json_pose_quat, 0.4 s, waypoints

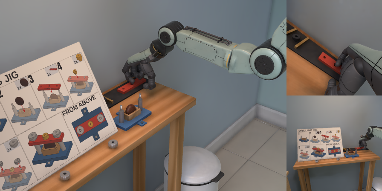R 400 -558 17, 0 0 -100, 45 -89 0, 27, tips 22 24 129, 22 88 130, 8 53 90, -14 48 79. Base. Camera 945 727 801, -34 -79 -51, -92 40 0
{"arm": {"position": [0.400, -0.558, 0.017], "rotation": [0.002, -0.973, -0.230, 0.000], "gripper": 0.027, "thumb": [0.022, 0.024, 0.129], "index": [0.022, 0.088, 0.130], "middle": [0.008, 0.053, 0.090], "ring": [-0.014, 0.048, 0.079]}, "base": [0.000, 0.000, 0.000]}

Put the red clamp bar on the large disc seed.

{"arm": {"position": [0.398, -0.552, 0.008], "rotation": [0.001, -0.973, -0.230, 0.000], "ring": [-0.014, 0.049, 0.079]}}
